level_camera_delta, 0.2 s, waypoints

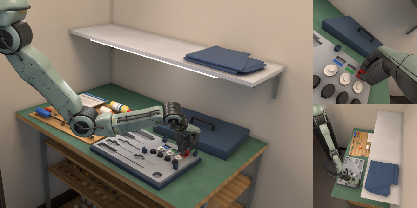R 174 769 1284, 6 100 2, 64 -5 76, 8, tips 19 42 148, 31 69 150, 8 69 149, -14 52 68. Base. Camera 1625, 3 40 92, 100 -6 0

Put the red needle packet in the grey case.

R502501500498500506492t501508498i499496498m500495498r500499500 B500500500
